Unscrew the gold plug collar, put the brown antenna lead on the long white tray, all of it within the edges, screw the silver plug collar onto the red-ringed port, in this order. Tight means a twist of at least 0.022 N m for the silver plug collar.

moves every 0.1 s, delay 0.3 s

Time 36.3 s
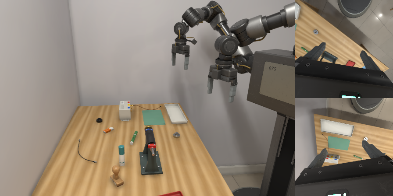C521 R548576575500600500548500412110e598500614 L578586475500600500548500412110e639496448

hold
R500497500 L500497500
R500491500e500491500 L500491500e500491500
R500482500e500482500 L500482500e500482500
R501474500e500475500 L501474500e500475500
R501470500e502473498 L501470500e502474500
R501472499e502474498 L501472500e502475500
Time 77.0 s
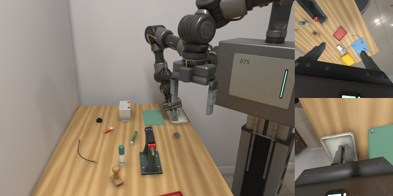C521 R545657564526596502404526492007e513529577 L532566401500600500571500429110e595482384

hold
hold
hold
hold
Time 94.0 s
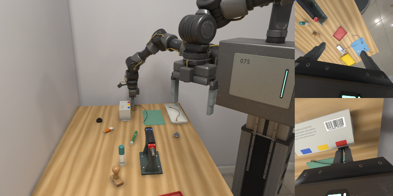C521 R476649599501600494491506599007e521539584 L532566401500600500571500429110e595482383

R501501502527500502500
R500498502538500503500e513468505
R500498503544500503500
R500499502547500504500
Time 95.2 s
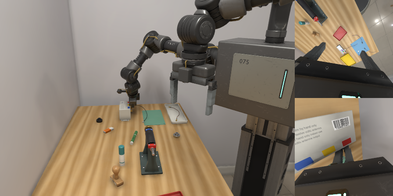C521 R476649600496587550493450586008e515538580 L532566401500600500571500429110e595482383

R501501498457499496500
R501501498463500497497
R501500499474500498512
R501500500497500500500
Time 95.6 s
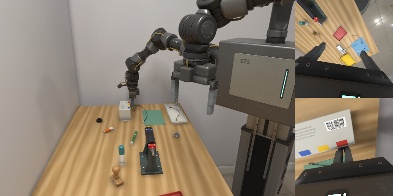C521 R476649599500600502492498600007e521538584 L533566401500600500571500429110e595482383

R501501501520500501500
R501501502537500502500
R500499502543500503500
R499498503546500504500
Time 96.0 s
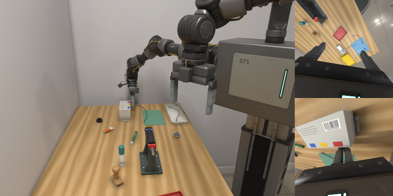C521 R476649599502594467492533594008e518546583 L532566401500600500571500429110e595482383

R499499502547500504494
R499500502542500503500
R499500501531500503500
R500500501507500501495
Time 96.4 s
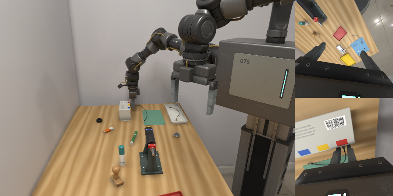C521 R476649600499598518492482598019e521536583 L533566401500600500571500429110e595482383

R501501500484500498500
R501501499465500496497
R501501498457500496500e529494517
R501501498454499497500
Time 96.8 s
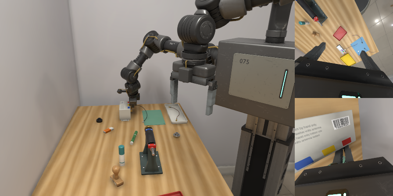C521 R476649600495585552493448585008e513538579 L532566401500600500571500429110e595482383

R501501498455500497500
R501500498460500497500
R501500499469500498512
R500500500492500499500
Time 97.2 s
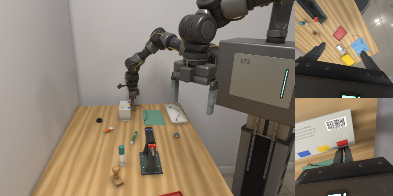C521 R476649599500600506492494599007e521537584 L533566401500600500571500429110e595482383

R500501501516500501500
R501499501535500502500
R501498502544500504500
R500498502548500504500
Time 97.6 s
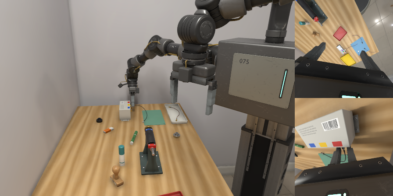C521 R476649599503594466492534594019e517546582 L532566401500600500571500429110e595482383

R499499503548500504494
R498500502542500503500
R499500502533500502500
R500500501510500501495
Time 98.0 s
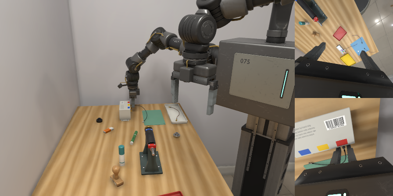C521 R476649600498597524492476597019e517535581 L533566401500600500571500429110e595482383

R501500500487500499496
R501500499467500497497e532484519
R502501498457500496500
R501501497454500496497
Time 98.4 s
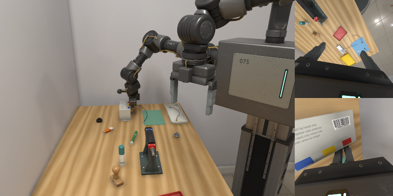C521 R476649600495583555493445583010e510539577 L532566401500600500571500429110e595482383

R501500498455499497500
R501500498460499497500
R501500499467500498512
R501500500490500499500
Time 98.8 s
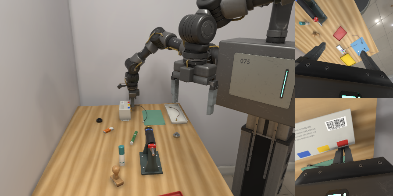C521 R476649599500600507492493599007e520536583 L533566401500600500571500429110e595482383

R500500501513500501500e506487503
R501499501533500502500
R501498502543500503500
R500498502547500504500
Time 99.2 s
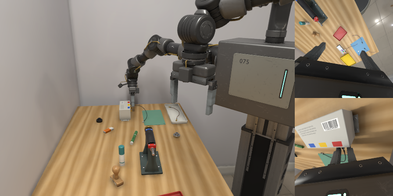C521 R476650599503595469492532595019e518543582 L532566401500600500571500429110e595482383

R499499502548500504494
R499499502543500504500
R499500501534500503495
R499500500512500501500
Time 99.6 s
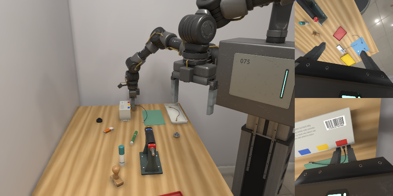C521 R476649600498597523492477597019e517535581 L533566401500600500571500429110e595482383

R500501499489500499497
R500501498468500497500
R501502498457500496500
R501501498453500496500
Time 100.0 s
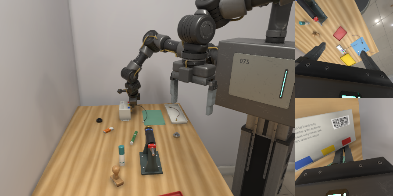C521 R476649600495583555493444583008e510539577 L532566401500600500571500429110e595482383

R501501498454500497500e509519508
R500501498459500497500
R500500498465500498500
R500500499479499498500
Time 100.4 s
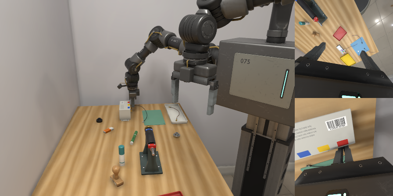C521 R476649599500600509492491599007e518534582 L533566401500600500571500429110e595482383

R500500500491500499500
hold
hold
R500500500501500500500
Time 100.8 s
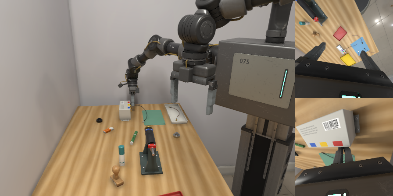C521 R476649599503592462492538592007e517546582 L532566401500600500571500429110e595482383

hold
hold
R500501501512500501512
R500501501524500502500
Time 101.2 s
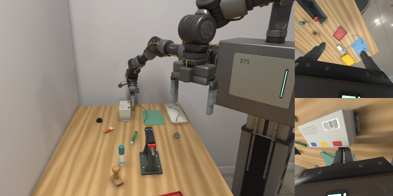C521 R476649599503592461492539592007e516547582 L532566401500600500571500429110e595482383

R500501502537500502500
R499500502543500503500
R499499502547500504500
R499498502547500504494
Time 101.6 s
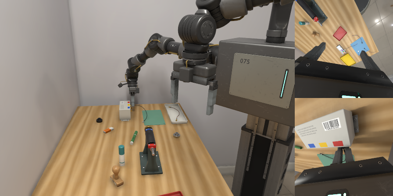C521 R476649599502598480492520598019e519538583 L532566401500600500571500429110e595482383

R499498502542500504500
R499499501532500503494
R499501501510500501496
R500501501486500498500
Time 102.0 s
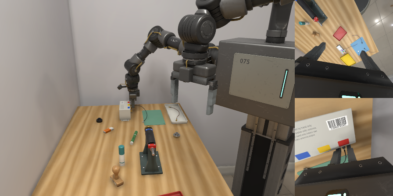C521 R476649600497595532492468594018e516534580 L532566401500600500571500429110e595482383

R501501499467500497497
R502500498457500497500
R501500497454500497500e518502512
R501500497454500496500
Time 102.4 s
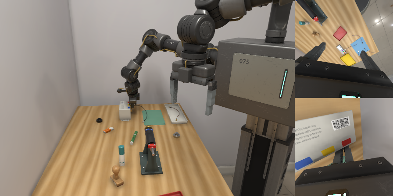C521 R476649600496587549493451587008e511536577 L532566401500600500571500429110e595482383

R501499498460499497497
R501499499467499498512
R501499500488500499500
R501500501511500500500
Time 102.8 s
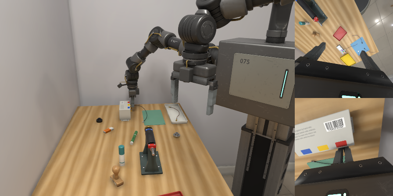C521 R476649599501599485492515599007e517539582 L532566401500600500571500429110e595482383

R501500501530500502500
R500499501541500503500e505468499
R500498502545500504500
R499499502548500504494
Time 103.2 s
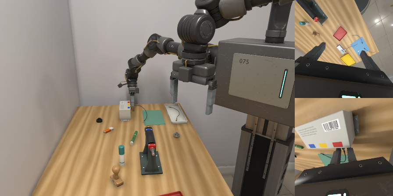C521 R476649599502595470492530595019e517542582 L532566401500600500571500429110e595482383

R499499503544500503500
R498500501539500503494
R499500501519500502495
R500501499496500500500
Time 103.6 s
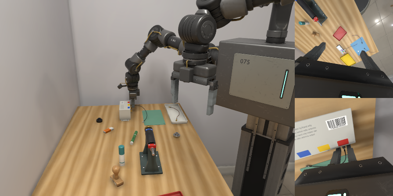C521 R476649600498597526492474596018e516533580 L533566401500600500571500429110e595482383

R500502499473501498497
R501502498460500497500e528485517
R500502498454500496500
R500501498454500496500
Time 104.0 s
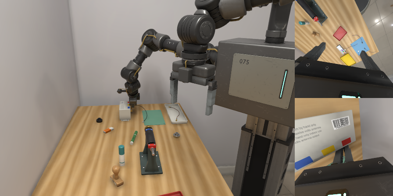C521 R476649600496588548492452587007e512534577 L532566401500600500571500429110e595482383

R500501498458500497500
R500501498464500498500
R500500499479499499512
R500501500503500500500e502502501
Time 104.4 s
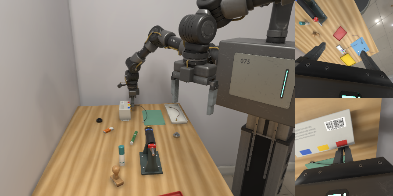C521 R476649599501600498492502600007e517534581 L533566401500600500571500429110e595482383

R500501501523500502500e507476502
R501500501537500502500
R501498502543500503500
R500499502547500503500
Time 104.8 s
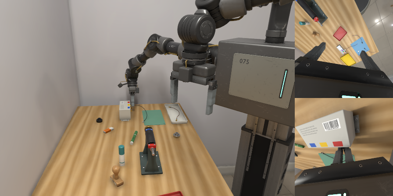C521 R476649599502595468492532594015e517543582 L532566401500600500571500429110e595482383

R499499503546500504494
R499500502541500504500
R499500501529500503500
R499500501505500500496
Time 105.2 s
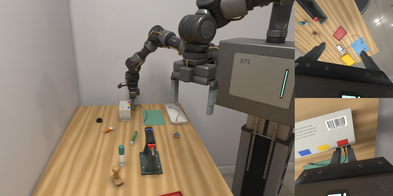C521 R476649600498596527492473596019e514533579 L533566401500600500571500429110e595482383

R500501501482501498500e516490510
R501502499464501497497
R501501498456500497500
R501501497454499497500
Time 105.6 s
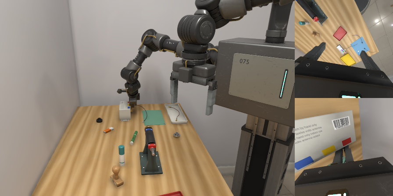C521 R476649600496586551492449586008e511535577 L532566401500600500571500429110e595482383

R501500498455500497500
R501500498461500497500
R501500499471500497512
R500500500493499499500e498513501
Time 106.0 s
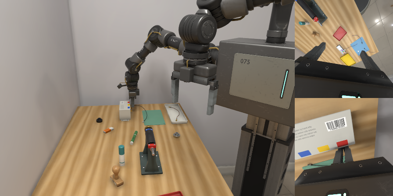C521 R476649599499600505492495600007e517533581 L533566401500600500571500429110e595482383

R500500501515500501500
R501500501533500502500
R501499502541500503500
R500499502546500503500
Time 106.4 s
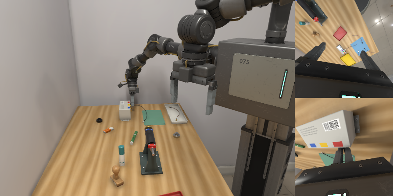C521 R476649599503594465492535593013e516544581 L532566401500600500571500429110e595482383

R499499502548500504494
R499500502544500504500
R498500501536500503500
R499500501514500501500
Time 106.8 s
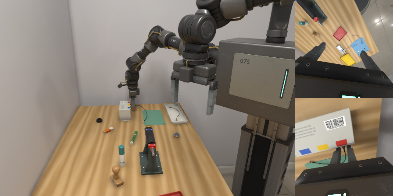C521 R476649600499598521492479597019e515533579 L533566401500600500571500429110e595482383

R499501500490500499495e509495506
R501500501470501498500
R501502498459500497497
R501501498455500497500e521498513
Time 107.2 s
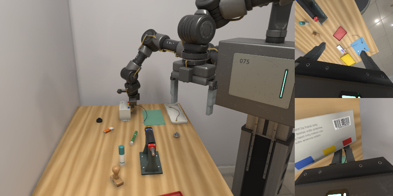C521 R476649600495583555492445583013e508538575 L532566401500600500571500429110e595482383

R501501497454500496500
R501500498458500497500
R501500498465500497512
R500500500483500499500
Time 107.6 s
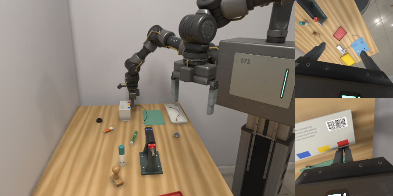C521 R476649599499599511492489599007e517533581 L533566401500600500571500429110e595482383

R500500501507500500500e502496501
R500501501526500502500
R501499500539500503500
R501499501545500503500
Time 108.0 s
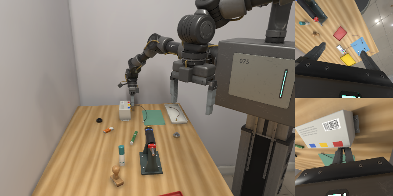C521 R476649599503594465492535593017e516544581 L532566401500600500571500429110e595482383

R500498502548500503500
R499499503545500503494
R498500502539500503500
R498500501524500503494
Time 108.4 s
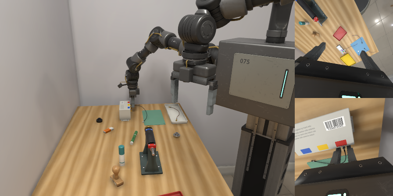C521 R476649599499599515492485599019e516533580 L533566401500600500571500429110e595482383

R499501500501500500496
R501501501478500498500
R502501499462500497497e529482517
R501500498455500497500
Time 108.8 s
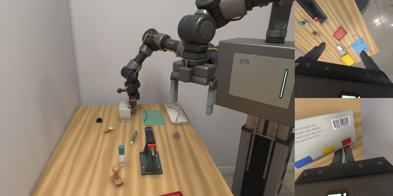C521 R476649600495584554493446584012e509538576 L532566401500600500571500429110e595482383

R501500497453500496500
R501500498457500497500
R501499498462500497500
R501499499472499498500
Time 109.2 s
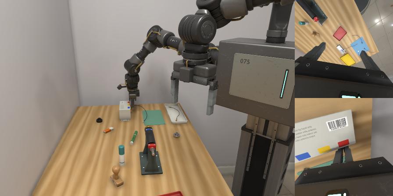C521 R476649600499599517492483598007e517533580 L533566401500600500571500429110e595482383

R501499500484499499500
hold
hold
hold
